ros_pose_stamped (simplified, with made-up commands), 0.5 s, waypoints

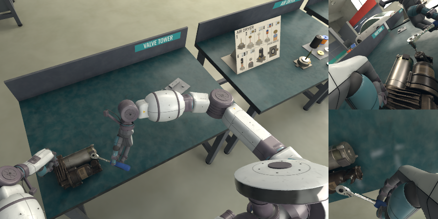R 646 300 135, -56 76 -33, 7 -35 -93, 12, tips 21 40 153, 34 71 154, 9 75 154. L 812 538 97, 12 -16 -98, -55 81 -20, 0, tips 30 -55 100, 25 -62 154, 8 -54 93. Base. Camera 209 401 1134, 45 -37 -81, -58 -81 5
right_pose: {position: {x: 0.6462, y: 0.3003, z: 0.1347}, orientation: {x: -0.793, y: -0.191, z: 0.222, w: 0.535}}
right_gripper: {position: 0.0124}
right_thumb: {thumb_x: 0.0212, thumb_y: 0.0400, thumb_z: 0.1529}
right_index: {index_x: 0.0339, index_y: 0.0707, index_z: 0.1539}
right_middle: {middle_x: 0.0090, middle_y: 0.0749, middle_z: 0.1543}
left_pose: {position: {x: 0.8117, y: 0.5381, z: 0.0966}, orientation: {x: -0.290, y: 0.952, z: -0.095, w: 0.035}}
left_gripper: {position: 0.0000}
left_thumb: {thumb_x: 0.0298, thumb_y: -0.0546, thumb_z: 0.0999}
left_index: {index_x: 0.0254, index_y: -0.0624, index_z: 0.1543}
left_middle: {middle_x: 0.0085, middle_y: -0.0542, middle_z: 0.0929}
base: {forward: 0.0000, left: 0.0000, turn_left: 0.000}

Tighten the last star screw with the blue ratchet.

right_pose: {position: {x: 0.6927, y: 0.2686, z: 0.1292}, orientation: {x: -0.718, y: -0.383, z: 0.361, w: 0.456}}
right_gripper: {position: 0.0001}
right_thumb: {thumb_x: 0.0397, thumb_y: 0.0875, thumb_z: 0.1278}
right_index: {index_x: 0.0303, index_y: 0.0528, index_z: 0.1459}
right_middle: {middle_x: 0.0068, middle_y: 0.0469, middle_z: 0.1383}
left_pose: {position: {x: 0.8133, y: 0.5395, z: 0.0755}, orientation: {x: -0.290, y: 0.953, z: -0.085, w: 0.029}}
left_thumb: {thumb_x: 0.0297, thumb_y: -0.0543, thumb_z: 0.0998}
left_index: {index_x: 0.0243, index_y: -0.0681, index_z: 0.1555}
left_middle: {middle_x: 0.0082, middle_y: -0.0540, middle_z: 0.0925}
base: {forward: 0.0001, left: -0.0001, turn_left: 0.000}
